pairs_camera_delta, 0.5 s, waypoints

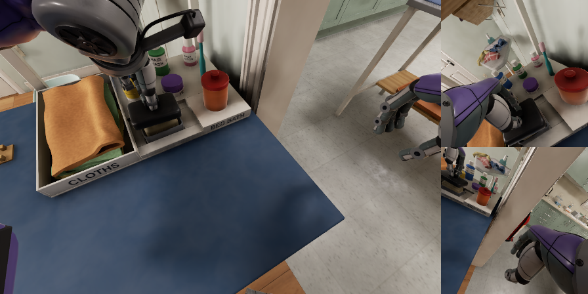R 264 -13 291, 0 56 83, -22 -81 54, 34, tips 15 22 124, 21 71 126, 4 71 125, -12 72 122. L -135 -91 372, 1 56 83, 47 73 -50, 9, tips 15 -33 124, 24 -56 126, 7 -57 125, -10 -43 56. Base. Head 8 56. Camera 356, 0 -56 -83

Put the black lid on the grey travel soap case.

R: position x=+0 y=+0 z=+0 thumb thumb_x=+0 thumb_y=-1 thumb_z=+0 index index_x=+0 index_y=+0 index_z=+0 middle middle_x=+0 middle_y=+0 middle_z=+0 ring ring_x=+0 ring_y=+0 ring_z=+0 | L: position x=+1 y=+4 z=+5 rotation rx=+0.5 ry=-0.4 rz=-0.8 grip=-9 thumb thumb_x=+2 thumb_y=-18 thumb_z=-6 index index_x=-2 index_y=+11 index_z=-4 middle middle_x=+0 middle_y=+8 middle_z=-4 ring ring_x=+0 ring_y=+0 ring_z=+0 | base forward=+0 left=+0 turn_left=+0.0 | head pan=+0.0 tilt=-0.1
